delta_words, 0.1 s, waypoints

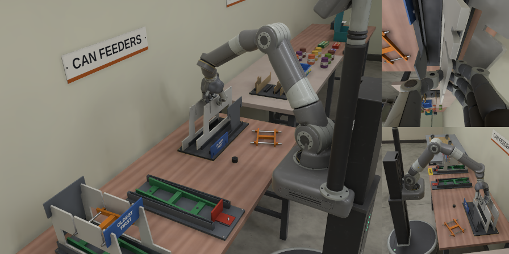R 80 746 1701, 13 89 43, -87 -10 48, 0, tips 0 -15 175, 30 9 177, 0 9 178, -30 9 178. Base. Camera 1748, -3 46 89, 100 7 0

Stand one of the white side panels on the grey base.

R left 2 up 85 near 6 cw 1 close 1t500528484i500486494m500485493r500483493 B500500500
